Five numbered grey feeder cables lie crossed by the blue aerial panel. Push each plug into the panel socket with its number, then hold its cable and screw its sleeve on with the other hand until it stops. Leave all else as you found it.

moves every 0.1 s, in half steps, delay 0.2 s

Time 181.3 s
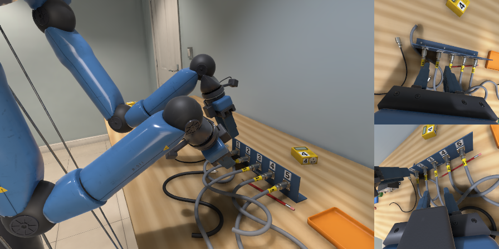C520 R522573383544571555536542417037e426566333 L532571417536593501538486409036e442556430

hold
hold
hold
hold
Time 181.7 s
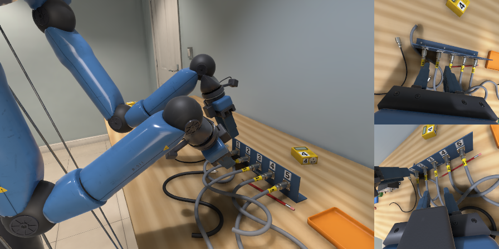C520 R522573383544571555536542417037e426566333 L532571417536593501538486409036e442556430

hold
hold
hold
hold
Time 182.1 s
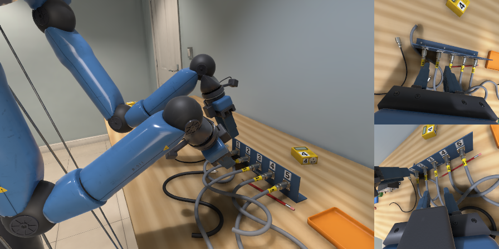C520 R522573383544571555536542417037e426566333 L532571417536593501538486409036e442556430

done
